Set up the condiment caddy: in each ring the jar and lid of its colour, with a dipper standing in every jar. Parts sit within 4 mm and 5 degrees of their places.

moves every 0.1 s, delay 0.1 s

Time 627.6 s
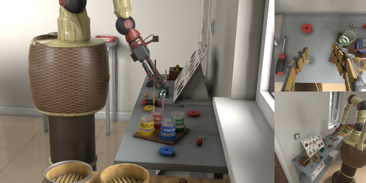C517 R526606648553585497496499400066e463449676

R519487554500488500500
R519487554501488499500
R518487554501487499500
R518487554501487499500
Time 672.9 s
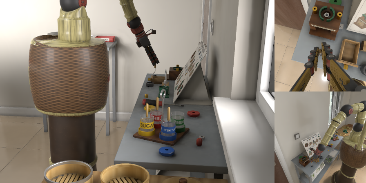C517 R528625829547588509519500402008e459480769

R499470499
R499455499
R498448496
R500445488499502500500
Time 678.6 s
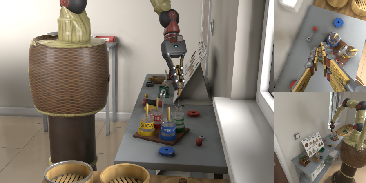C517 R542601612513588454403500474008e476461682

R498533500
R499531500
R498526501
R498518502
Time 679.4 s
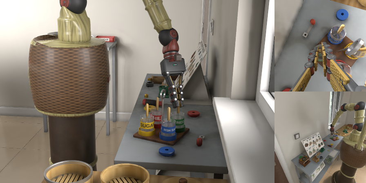C517 R542621612513588454403500474008e480475678

hold
hold
R499498501500500500520
hold
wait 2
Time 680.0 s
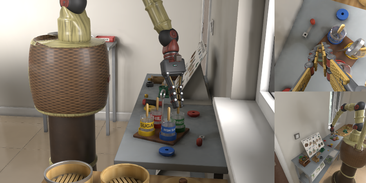C517 R542621612513588454403500474008e480475678

hold
hold
hold
hold
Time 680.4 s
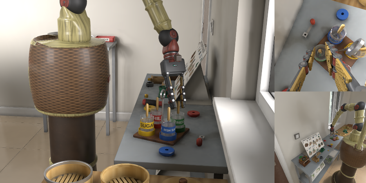C517 R542621612513588454403500474028e480475678

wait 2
R500486498500501500500
R501475492500503500500
R505473478500509500500
R507482466501516501500
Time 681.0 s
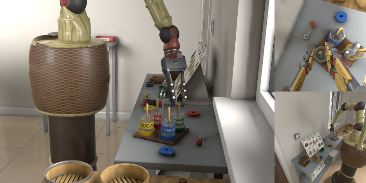C517 R542616610512588454403501476028e480472678

R508490460502519501500
R505495462502519500500
R498495465501519500500
R492494468500520500500
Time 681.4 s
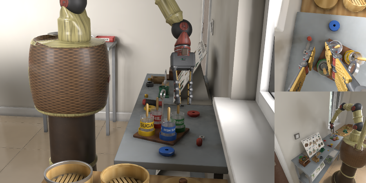C517 R545611594500589455400500501028e487473669

R487494470500520500500
R484496472501519499500
R481501472501519499500
R479509473501519500500
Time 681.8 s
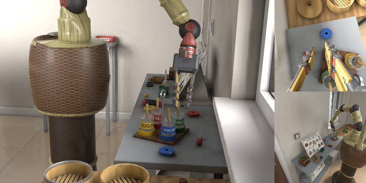C517 R541610581487590458404500530028e489478661

R480523475500517500500
R483534478500514500500
R487539485500509500500
R492536490499504499500
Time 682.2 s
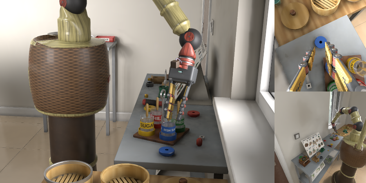C517 R532622569476591466416499554028e491493649

R494527495
R496517498
R498506500499500500500
hold
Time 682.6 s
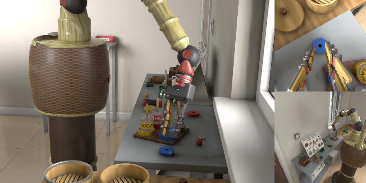C517 R531632566476591465417500556028e491499647

hold
hold
R499498501500500499540
R499498501500500499540e501509500
R499498501500500500540
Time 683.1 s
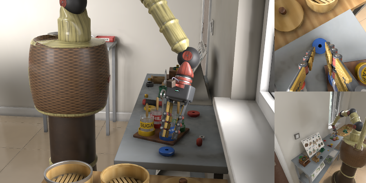C517 R530633566476591465417500556028e491500647

R499498502500500500540
R499498502500500500540
R499498501500500500539
hold
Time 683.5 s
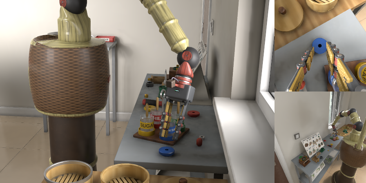C517 R530633566476591465417500556043e491500647

hold
hold
hold
hold
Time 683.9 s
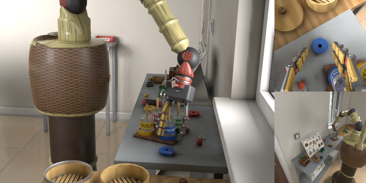C517 R530633566476591466417499556071e491500647

hold
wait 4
R495511495499500500500
R492523490
R492525490
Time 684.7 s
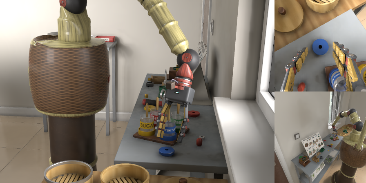C517 R529637565476590465417500556070e491502646

R495515493
R496507498
hold
hold
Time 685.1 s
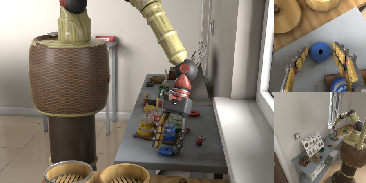C517 R528644562476591465417500556070e491509643

hold
hold
R499498501500500500477
hold
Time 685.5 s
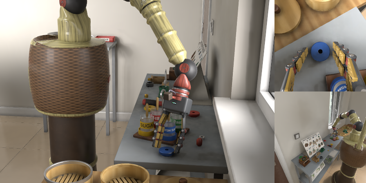C517 R528643562476590465417500556070e491509643

hold
hold
hold
hold
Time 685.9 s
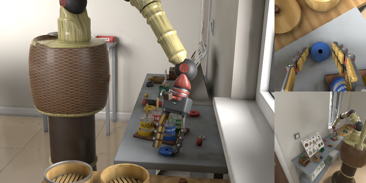C517 R528643562476590465417500556064e491509643

hold
hold
hold
hold
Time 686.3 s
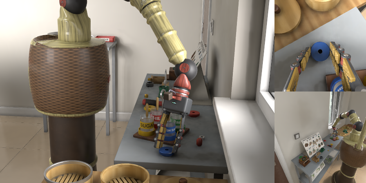C517 R528643562476590465417500556054e491509643

R499498501500500499490
hold
R499498501500500500500
hold
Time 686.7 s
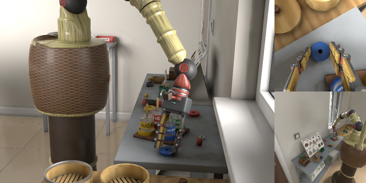C517 R528643562476591465417500556054e491509643

hold
hold
hold
R498486501
R498473501
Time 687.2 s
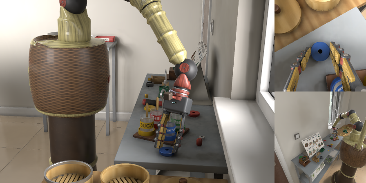C517 R528643562476591465417500556054e491508643

R499457501
R499451503500499500500
R500450505500494500500
R500456509500489501500
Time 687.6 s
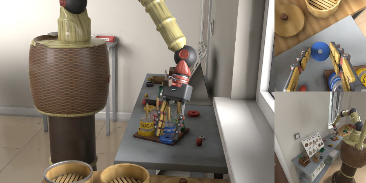C517 R528628562477591464417501556054e489497646

R500465512500485501500e491472513
R500472515501483500500e490476514
R500479518501483500500
R501482519500482500500
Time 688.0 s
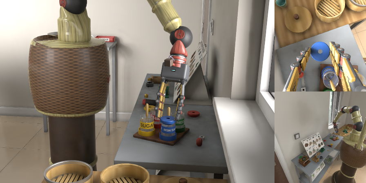C517 R528614567484591460407500537054e484482652

R500486521500482500500
R501488521500483500500
R501491522501483500500
R501492524501482500500
